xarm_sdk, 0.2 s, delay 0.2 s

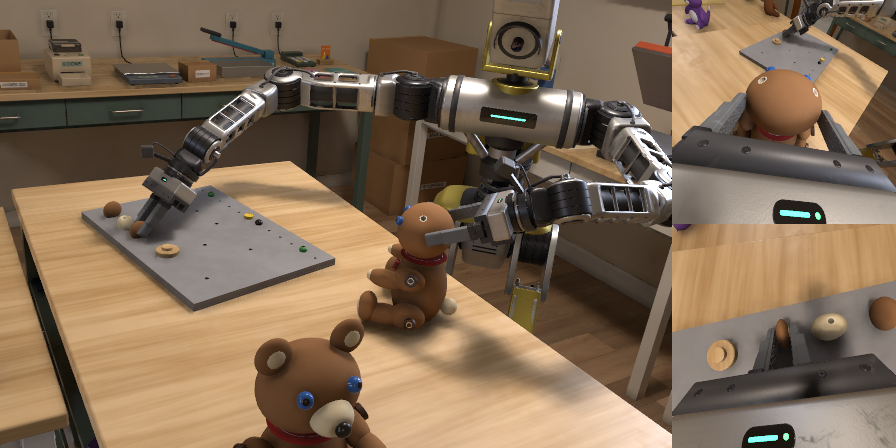R 497 -662 33, 56 -36 -74, -54 -84 0, 18. L 537 -70 172, -9 -90 -42, -100 9 0, 100. Base. Camera 1607 17 625, -89 -22 -40, -28 96 8
right.set_servo_cartesian([496.8, -661.7, 32.9, 179.9, -42.0, -32.4])
right.set_gripper_position(141)
left.set_servo_cartesian([537.1, -69.9, 172.3, -180.0, -65.2, -95.4])
left.set_gripper_position(769)
base.move(0.0, 0.0, 0.0)

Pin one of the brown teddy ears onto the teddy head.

right.set_servo_cartesian([497.1, -661.6, 37.4, 179.9, -42.0, -32.6])
right.set_gripper_position(3)
left.set_servo_cartesian([536.9, -69.9, 172.2, -180.1, -65.1, -95.4])
left.set_gripper_position(693)
